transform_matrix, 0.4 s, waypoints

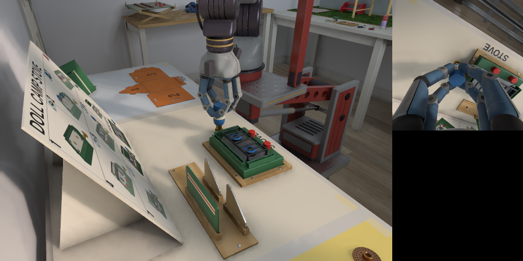R 596 253 74, 0 0 -100, -36 93 0, 6, tips 19 -13 146, 18 9 146, -18 5 146, -18 -8 146. Base. Camera 985 760 393, -46 -73 -51, -84 55 -4
matrix: -0.932 -0.364 -0.003 0.596 -0.364 0.932 -0.001 0.253 0.003 0.000 -1.000 0.074; gripper: 0.006; thumb: 0.019 -0.013 0.146; index: 0.018 0.009 0.146; middle: -0.018 0.005 0.146; ring: -0.018 -0.008 0.146
base: 0.000 0.000 0.000

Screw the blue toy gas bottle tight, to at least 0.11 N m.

matrix: -0.857 0.515 -0.005 0.596 0.515 0.857 -0.007 0.253 0.000 -0.009 -1.000 0.075; gripper: 0.000; thumb: 0.019 -0.005 0.143; index: 0.018 -0.004 0.141; middle: -0.018 -0.008 0.140; ring: -0.018 0.004 0.140
